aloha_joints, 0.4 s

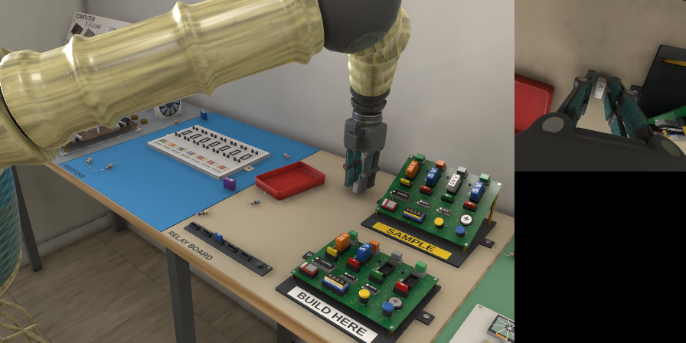R joints 112 33 43 83 -64 -60 35, 867 -265 35, 1 0 -100, -1 -100 0, 26. Torso joints 613. Base. Camera 55 -838 556, 58 67 -46, 76 -65 0
[1.962, 0.573, 0.751, 1.443, -1.114, -1.050, 0.619, 0.23, 0.613, 0.000, 0.000, 0.000]

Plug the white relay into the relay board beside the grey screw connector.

[1.956, 0.572, 0.750, 1.441, -1.115, -1.045, 0.609, 0.06, 0.613, 0.000, 0.000, 0.000]
